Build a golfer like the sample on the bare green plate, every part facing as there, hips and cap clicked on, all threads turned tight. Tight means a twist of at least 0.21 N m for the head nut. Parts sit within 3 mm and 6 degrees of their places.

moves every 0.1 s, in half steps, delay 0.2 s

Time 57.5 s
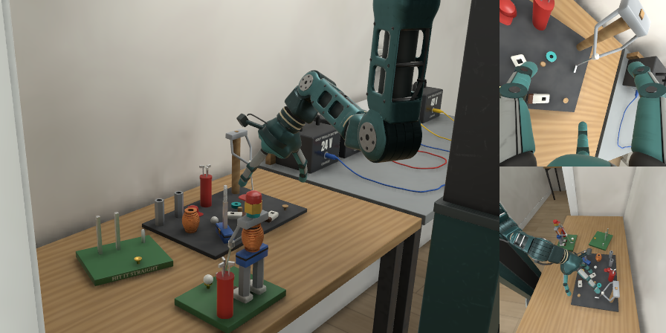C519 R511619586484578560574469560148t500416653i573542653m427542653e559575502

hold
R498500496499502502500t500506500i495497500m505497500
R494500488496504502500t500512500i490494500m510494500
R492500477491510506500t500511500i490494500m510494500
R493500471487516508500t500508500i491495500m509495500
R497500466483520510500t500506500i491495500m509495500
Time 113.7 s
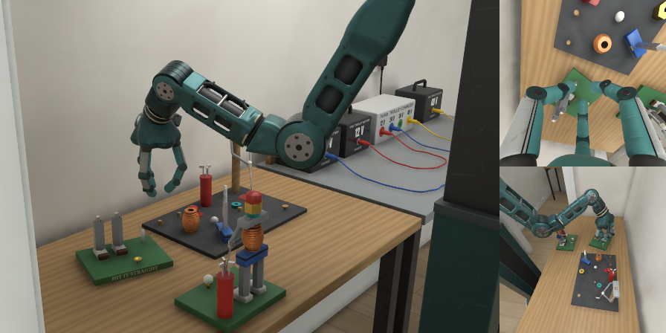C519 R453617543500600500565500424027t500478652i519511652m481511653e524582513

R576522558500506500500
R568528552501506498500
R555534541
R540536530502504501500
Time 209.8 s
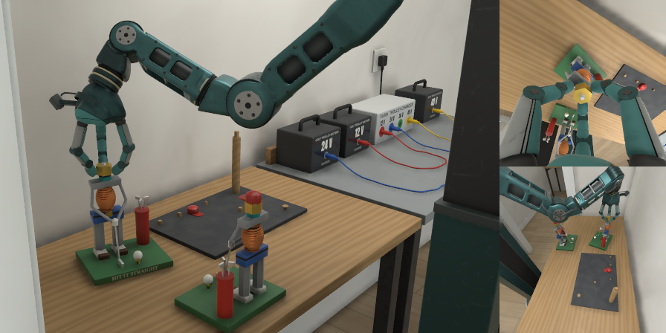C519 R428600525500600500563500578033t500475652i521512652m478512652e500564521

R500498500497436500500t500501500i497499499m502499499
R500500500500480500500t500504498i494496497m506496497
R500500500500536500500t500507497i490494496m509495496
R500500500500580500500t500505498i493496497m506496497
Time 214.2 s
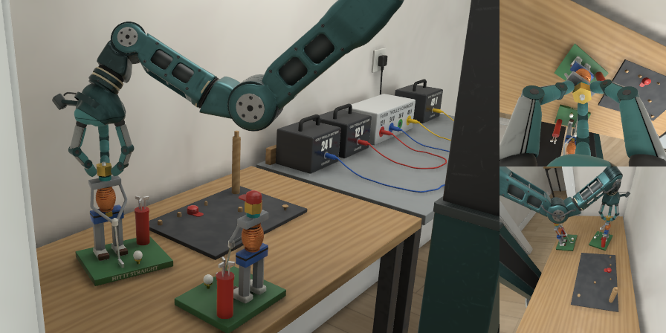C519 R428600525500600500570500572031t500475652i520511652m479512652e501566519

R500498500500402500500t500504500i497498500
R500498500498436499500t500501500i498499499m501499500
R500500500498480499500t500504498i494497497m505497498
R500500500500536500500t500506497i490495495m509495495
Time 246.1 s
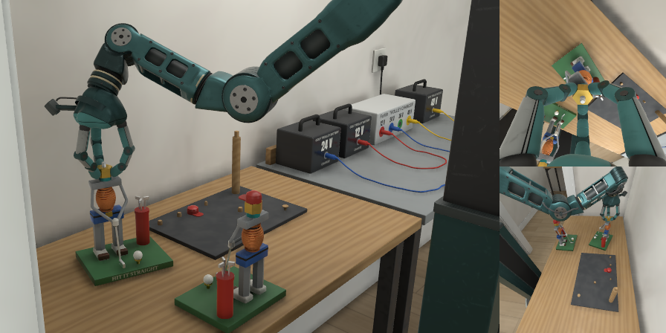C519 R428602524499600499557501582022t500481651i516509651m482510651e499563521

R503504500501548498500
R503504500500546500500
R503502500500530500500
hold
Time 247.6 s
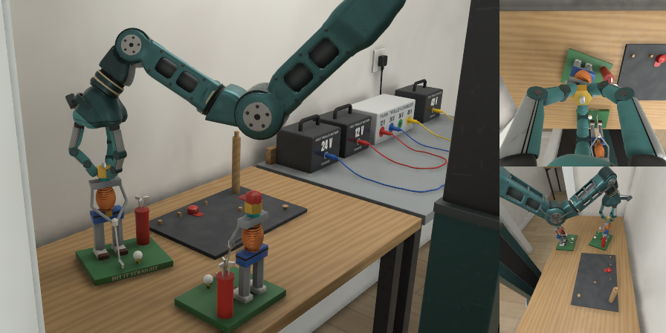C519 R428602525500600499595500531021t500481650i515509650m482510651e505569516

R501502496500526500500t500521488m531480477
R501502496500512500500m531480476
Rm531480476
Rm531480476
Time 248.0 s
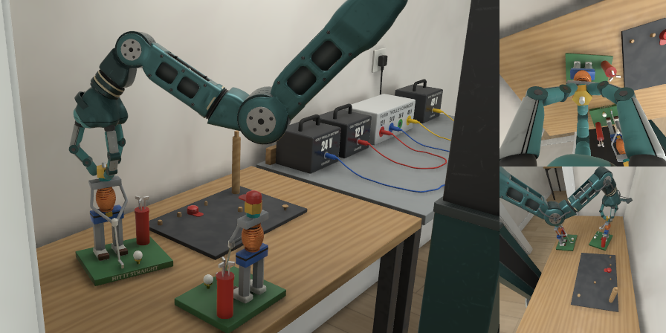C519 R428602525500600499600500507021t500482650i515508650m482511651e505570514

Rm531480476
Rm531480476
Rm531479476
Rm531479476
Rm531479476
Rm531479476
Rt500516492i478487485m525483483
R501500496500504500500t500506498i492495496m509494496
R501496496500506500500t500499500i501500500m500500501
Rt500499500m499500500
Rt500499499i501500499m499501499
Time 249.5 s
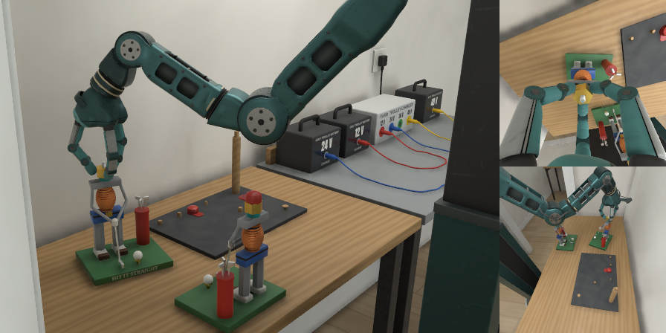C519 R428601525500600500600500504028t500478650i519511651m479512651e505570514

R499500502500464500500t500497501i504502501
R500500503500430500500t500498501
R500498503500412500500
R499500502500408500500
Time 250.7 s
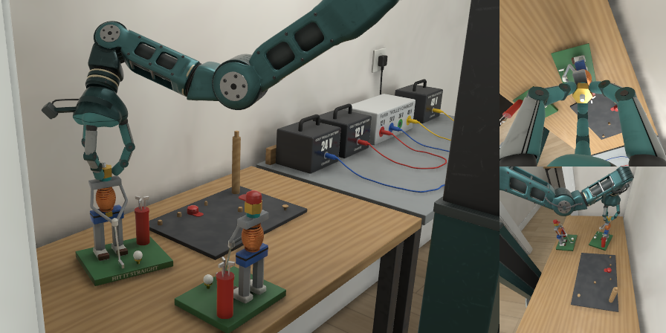C519 R428601525500600500521500598025t500479653i518510653m482511654e494557523

Rt500519490i478488486m523487485
Rt500518491i480488487m522487486
R500500500t500519490i478487486m523486485
R500504500500504500500t500522488i475486483m526484482
R500504500500520500500t500525486i473484480m529483478
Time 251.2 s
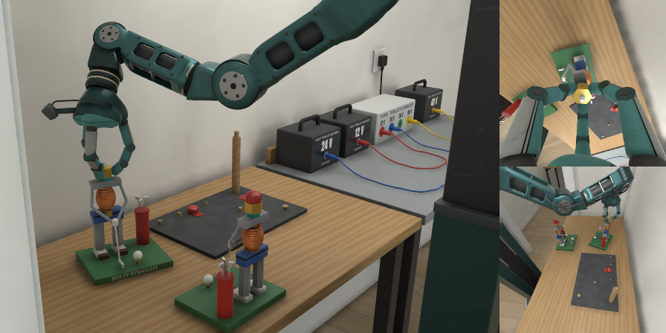C519 R428602525500600500521500598022t500480651i516509651m483510651e494557523

R500504500500538500500t500526485i471483479m530482477
R500502500500546500500m530482477
R498502499500550500500
R498502503500552500500
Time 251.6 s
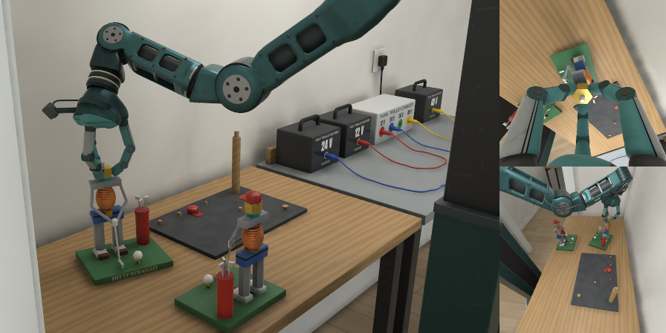C519 R428602525500600500534500594022t500480651i516509651m484510651e496559523

R498502503500548500500t500523487i469482478m529483479
R499502504500532500500
hold
hold
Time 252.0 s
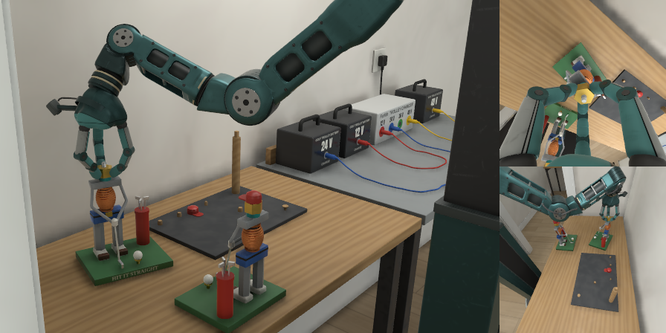C519 R428602524500600500562501578021t500482650i518510651m484509650e500564521

hold
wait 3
R498500506500502500500t500512494i483490491m516491491
R498498506500498500500t500499500i499500500m501500500
R498498506500496500500i501500500m499500500
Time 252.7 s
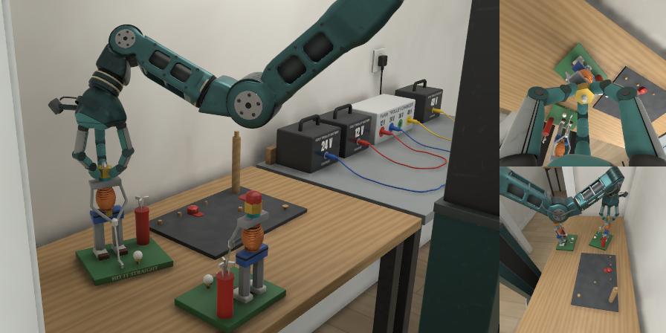C519 R428602524499600500566501575021t500482650i518511651m484509650e501565520

Rt500499500m499501500
R499500504500500500500t500499499i501501499m499500499
Rt500499499i502501500m499501499
Rt500492500i507504501m493504500
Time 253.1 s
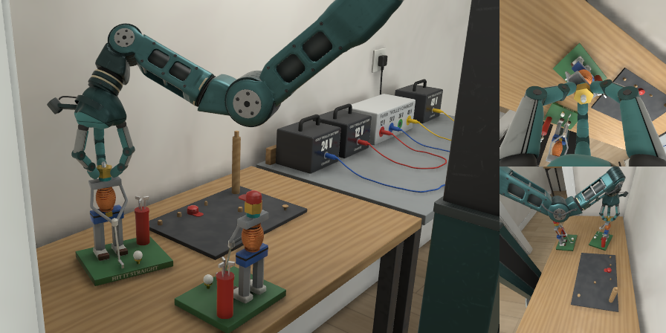C519 R428602524500600500564501577026t500479651i520511651m482511651e500564521

Rt500490501m491505501
R502488501
R500474500t500497501m497502501
R500462500
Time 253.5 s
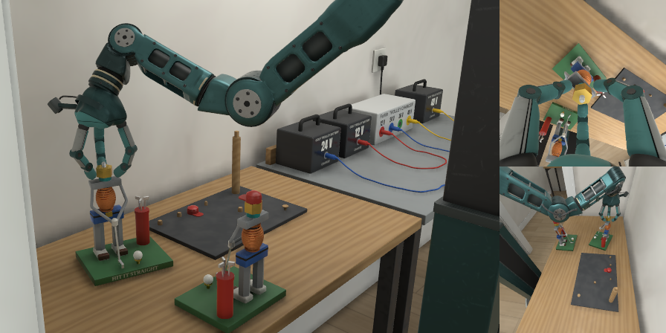C519 R428601525500600500564501577042t500470651i525515652m475515651e500564521

R503458500
R505462506
R513472519500498500500t500502500i498499500m502499500
R527482538500496500500t500504499i495497499m505497499
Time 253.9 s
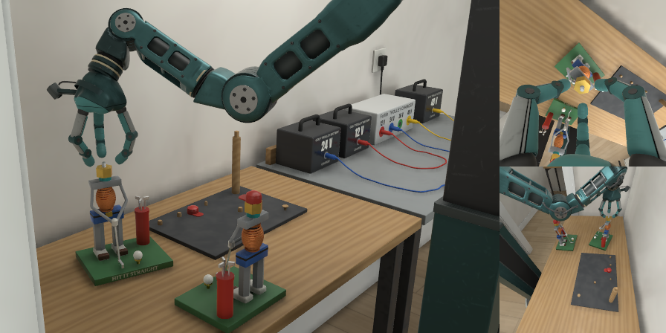C519 R428594525499600500564501577045t500469652i526515652m473516652e499562521

R540488557500496500500t500517493i479488490m521488490
R551496574501494498500t500501500i499499500m501499500
R557504583500494500500t500512496i485492493m515491493
R560512586500494500500t500493504i510506505m491505505
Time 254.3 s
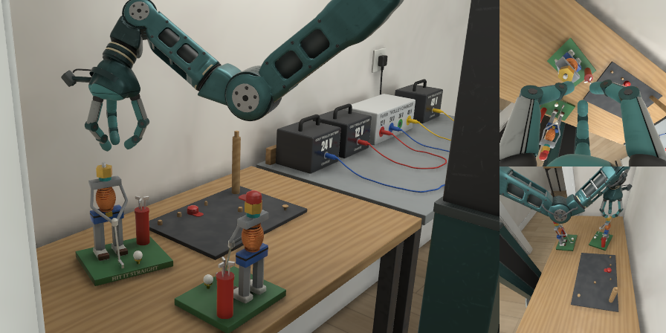C519 R435590534499600500562501579020t500479649i514508648m485509648e500563525

R561520584502496504500
R558528582504498508500
R559536580506500509500
R555544575505498506500
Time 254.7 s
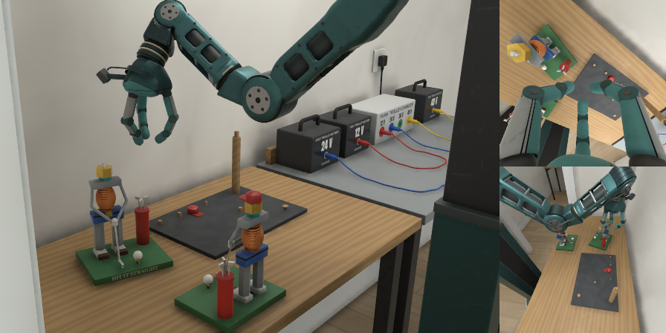C519 R447593552496600501559501581033t500474652i521512652m479512652e508566534

R550552572506496502500
R541556560502494497500
R532556549499494492500
R522548535495494489500
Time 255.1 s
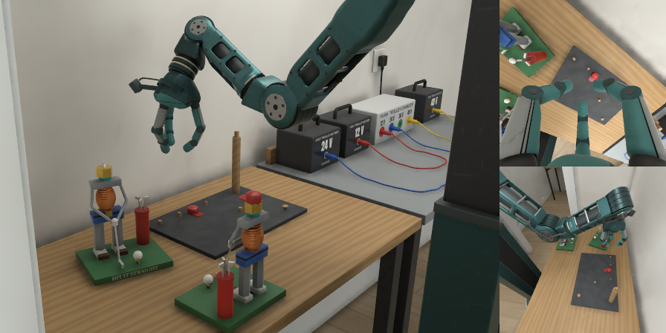C519 R459603568493600504557501582038t500473653i524514653m477514653e518571539

R515544528494494491500
R514550522496496495500
R515560520
R511564515
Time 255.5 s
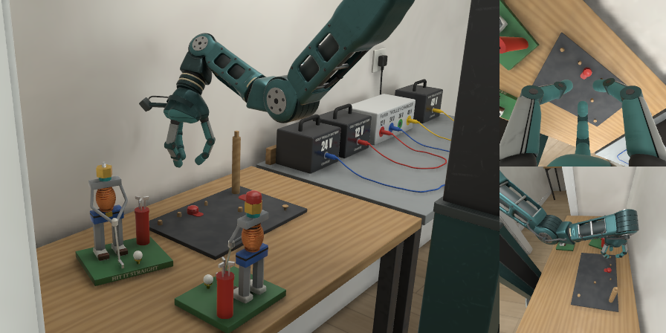C519 R463614575499600500554500584038t500473653i524514653m477514653e519569543

R506560512
R503546507
R500534503
R500522500
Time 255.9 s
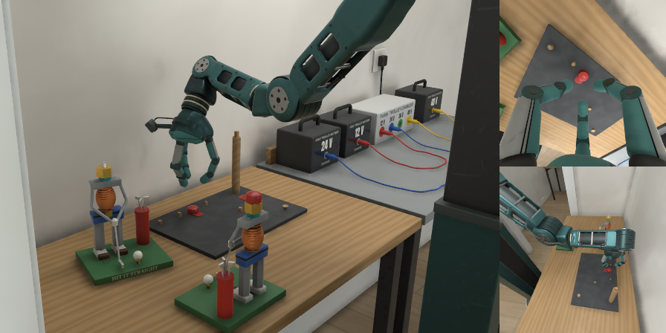C519 R466626578499600500553500585038t500473653i524514653m476514653e520569544

R500512500500498500500
R500504500
hold
hold
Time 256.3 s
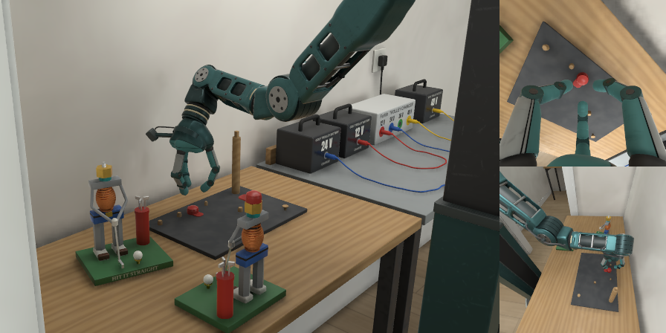C519 R466631578499600500553500585038t500473653i524514653m476514653e520568545

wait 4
R501512498500498500500
R501526498500494500500
R501540498
R500548500
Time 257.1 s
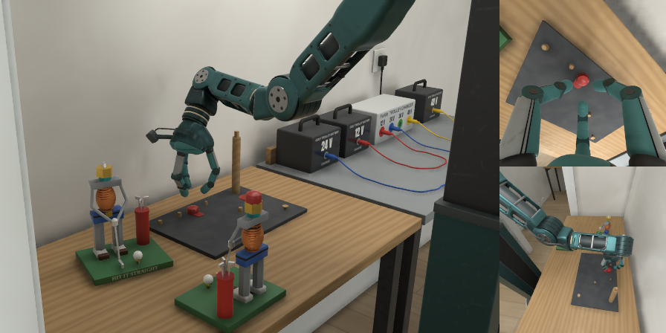C519 R466632578499600500552500586038t500473653i524514653m476514653e520568545

R502546501
R502536501t500503500i497498500m503498500
R500522500t500506500i495497500m505497500
R500514500
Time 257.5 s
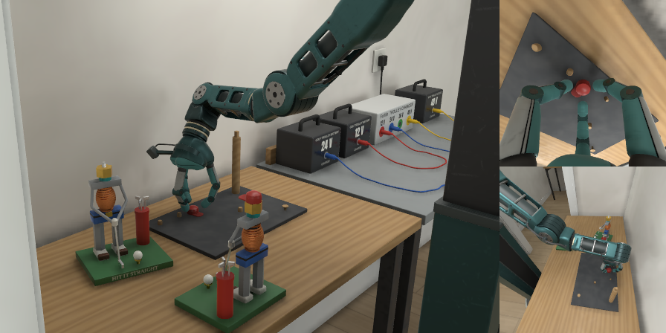C519 R466642578500600500550500586038t500473653i524514653m477514653e519566546

Rt500506500i495497500m505497500
R500504500t500502499i498499499m503498499
Rt500505498i494496497m507496497
Rt500508496i490494494m509495495
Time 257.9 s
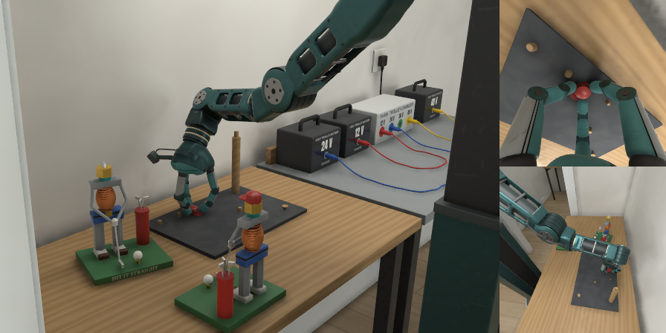C519 R466644578499600500550500586026t500479653i519511653m481511653e518565547

Rt500509496i489494495m509495496
hold
hold
R500500500t500507497
R500492500
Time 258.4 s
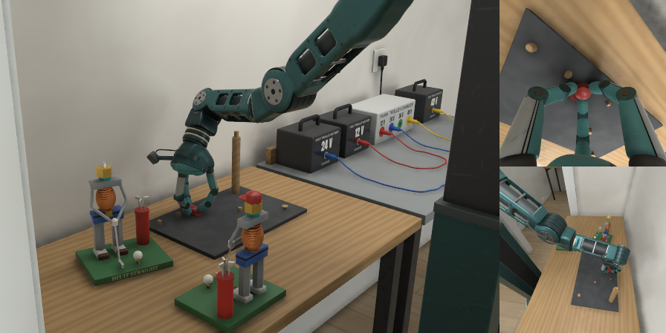C519 R466644578499600500550500586022t500481652i517510652m484509651e518565547

R500482500
R500476500
R501478498
R500486500
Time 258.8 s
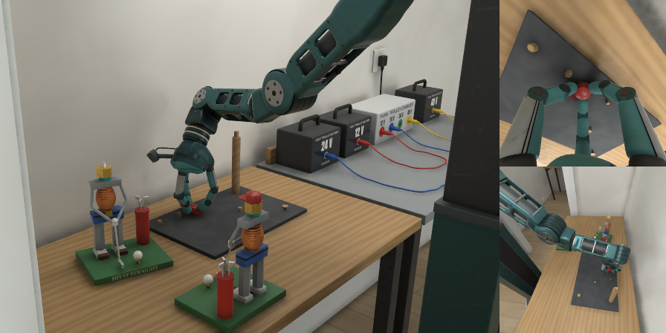C519 R466642578499600500550500586022t500481652i517510652m484509651e518566547

R500494500
Ri491493496m507496497
Ri491493496
Ri491493495
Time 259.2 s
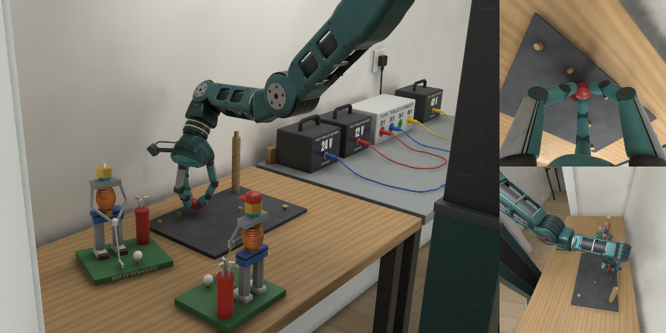C519 R466639578499600500550500586022t500481652i517510652m484509651e519567546

Ri491493495
Ri491493495
Ri491493495
R500498500i491493495
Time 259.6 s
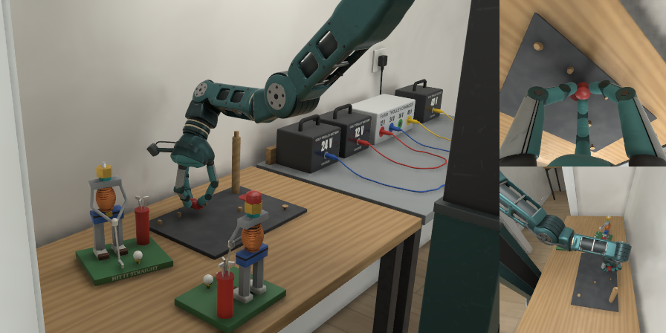C519 R466639578499600500550500586022t500481652i517510652m484509651e519567546

R499486502i491493495
R498472499i491493495
R498452496i492492495
R497434493i492492495
R492420490500502497500i492492495
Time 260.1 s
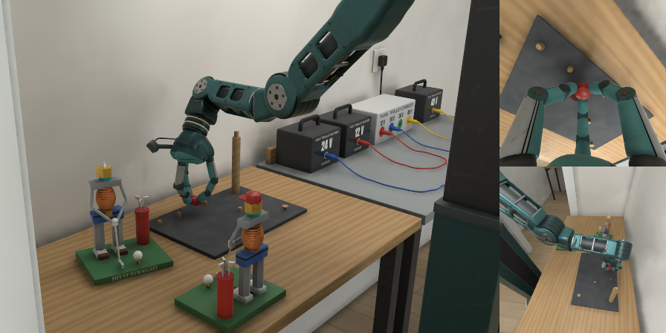C519 R466636578499600500550500586022t500481652i517510652m484509651e520568545

R487416484i492492495
R487424481500504500500i492492496
R487438481i492492496
R484446477504506505500i492492496
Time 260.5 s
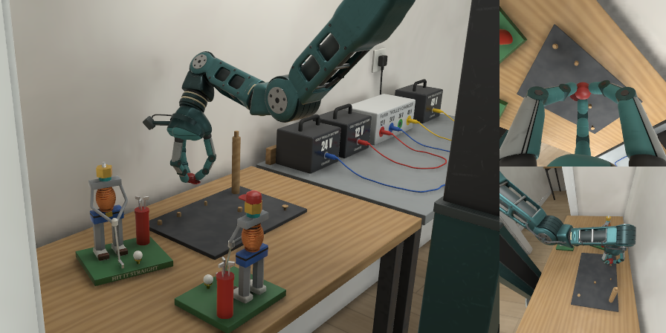C519 R464620576500600500551500586022t500481652i517510652m484509651e519569544

R482446473508510510500i491492495
R477442460505512511500i491492495
R468434448501512508500t500508497i491492495
R457432439498512503500i491491495
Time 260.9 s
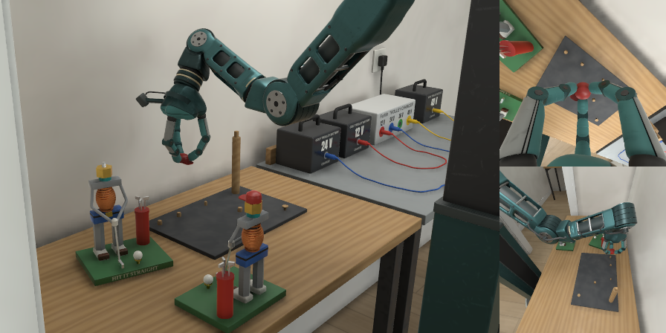C519 R461608571496600503555499583022t500481652i517510652m484509651e519570541

R449438433497510498500i491491495
R444448427494508491500i491491495
R443456421492508487500i491491495
R442466418494510491500i491491495
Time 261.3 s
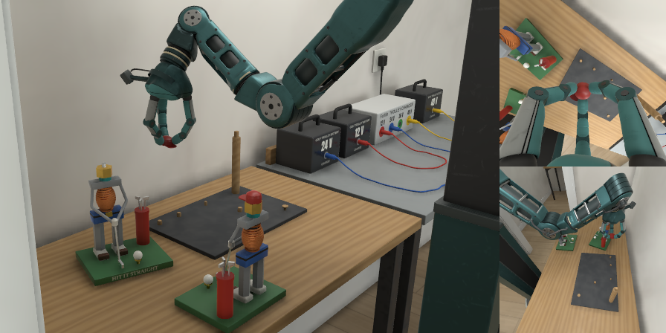C519 R453594559494600504562501578022t500481652i517510652m484509651e514569536

R442474418498512496500i492491495
R444482419500514500500i492491495
R448490425502514501500i491491495m506496497
R454500434500510503500i491491495m506496497
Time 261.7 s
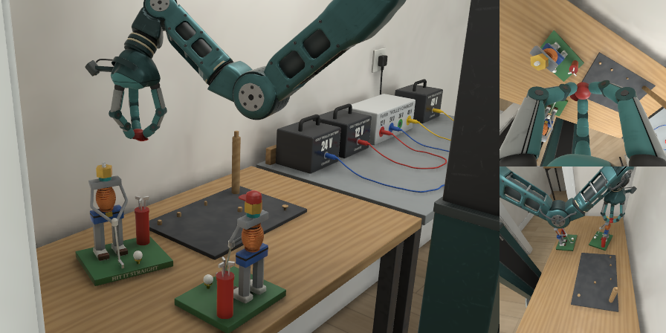C519 R440587542500600500568500574022t500481652i517510652m484509651e503563530

R462506446499508502500i491491495m506496497
R475512463499506502500i491491494m506496497
R484514477500504500500i491491494m506496497
R494514491500502500500i492491495m506496497
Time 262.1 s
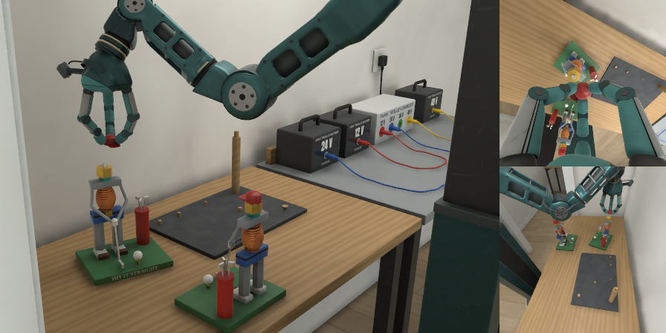C519 R430586527500600500573499568022t500481652i517510652m484509651e498561522

R498510499t500506498i495493497m502498499
Ri495493497m502498499
Ri495493497m502498499
R500500500i495493497m503497499
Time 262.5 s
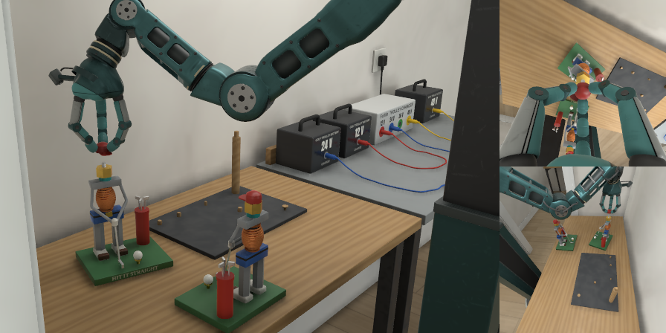C519 R428589524500600501575499566022t500481652i517510652m484509652e498562520

Ri495493497m503497499
Ri495493497
Ri495493496m503497498
Ri494493496m503497498
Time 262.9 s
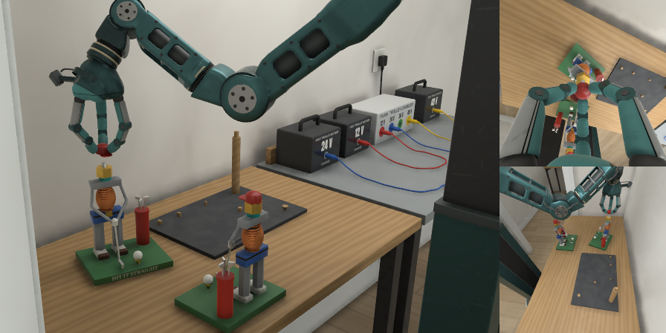C519 R428589524500600500575500566023t500481652i517510652m483510652e498562520

Ri494493496m503497498
Ri495493497m503497499
Ri495493497m503497499
R500502500i495493497m503497499
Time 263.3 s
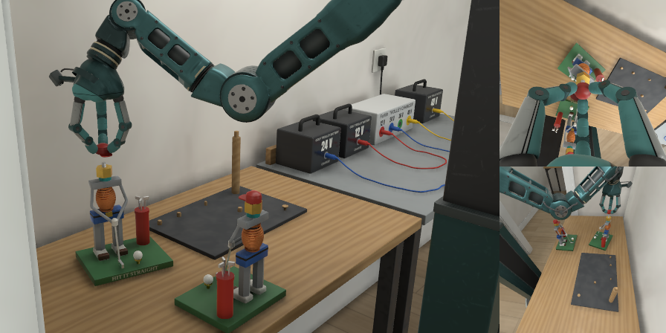C519 R428589524500600500575500566022t500481652i517510651m483510652e498562520

R500512500499504502500i495493497m503497498
R502522501499506502500i495493497m503497498
R502526501t501506497i495493497m503497498
R499524502500502500500i495493497m503497499
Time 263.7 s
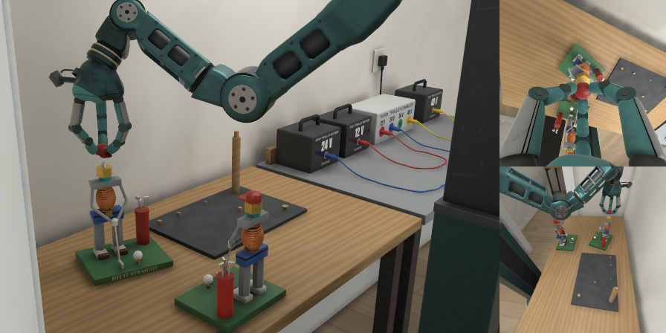C519 R428590524500600500575500566022t500481652i517510652m483510652e498562520

R500520500i495493497m503497499
R500512500i495493497
R500506500i495493497m503497498
Ri495493497m503497498
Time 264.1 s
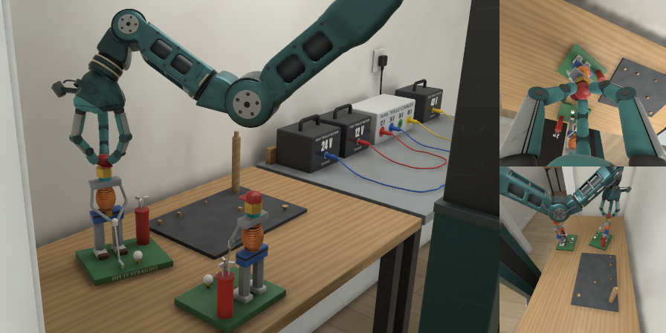C519 R428595524500600500577500564023t500481652i517510652m483510652e500564520

Ri495493497m503497498
Ri495493497
Ri495493497
Ri495493497
Ri495493497
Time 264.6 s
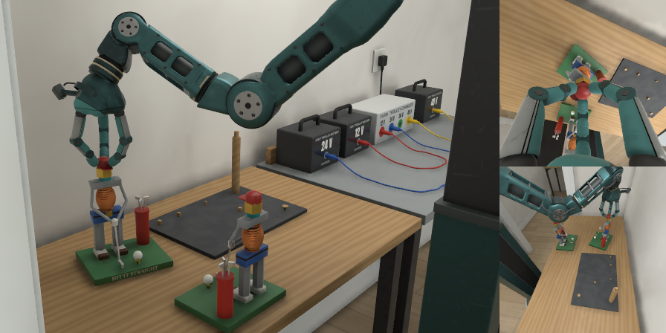C519 R428596524500600500577500564022t500481652i517510652m483510652e500565520

Ri495493497
Rt500504498i496495498m502498499
Rt500501499i499498499m501499499
Rt500499500i501500500m499500500
Rt500499500i501501500m499501500
Rt500498500i501501500m498501500
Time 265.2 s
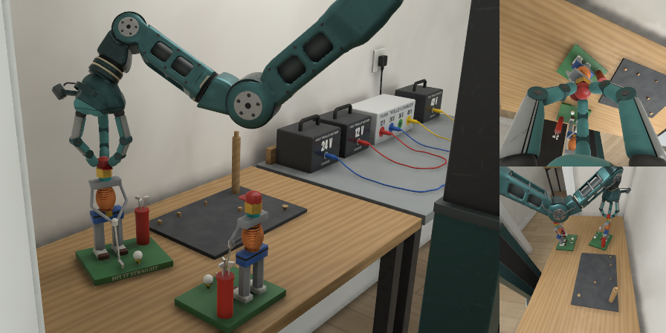C519 R428596524500600500577500564024t500480652i518510652m483510652e500565520

Ri501501500
hold
R500498500t500499500m498501500
Rt500499500i501501500
R500490500m498501501
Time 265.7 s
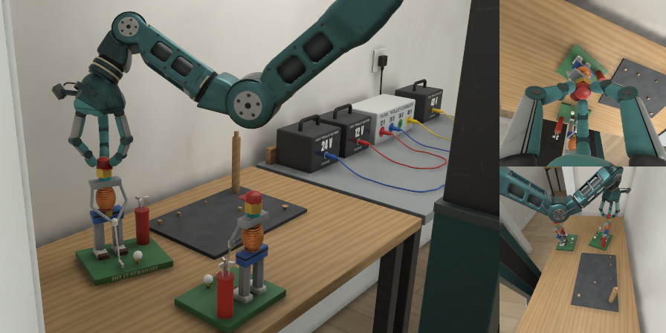C519 R428596524500600500577500564028t500478652i520511652m481511652e500565520

R499484502t500502501i498499501m501499501
R499480502t500504501i497498501m503498501
R500484500t500504500i496498500m504498500
R500490500t500506500i495497500m505497500
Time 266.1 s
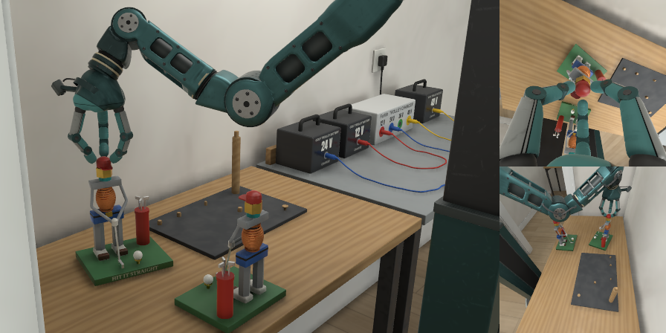C519 R428593525499600500577500564029t500478653i520511653m480512653e500564520

Rt500506500i495497500m505497500
Rt500505500i495497500m505497500
Rt500506500i495497500m505497500
Ri495497500m505497500
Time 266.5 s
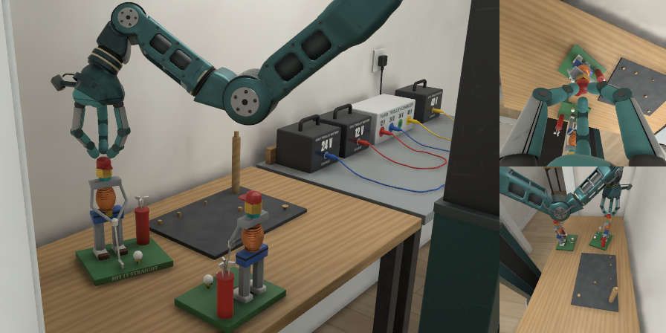C519 R428592525500600500577500564015t500485653i514508653m485508653e499563520

Rt500503499i496497498m504498498
Rt500506497i491495495m509495495
Rt500501500i499500500m501499500
R500506500t500499501
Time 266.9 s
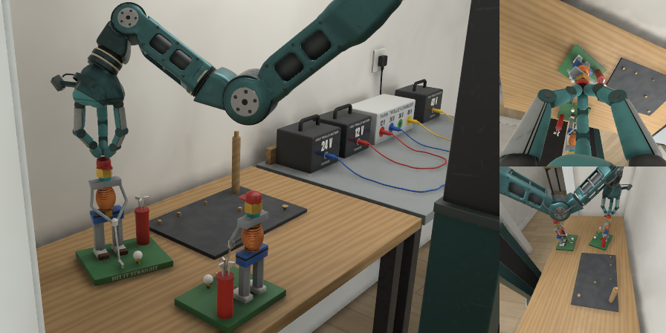C519 R428592525500600500577500564003t500490652i508505652m491505652e499563520

R500512500
R500514500
R500518500
R500524500
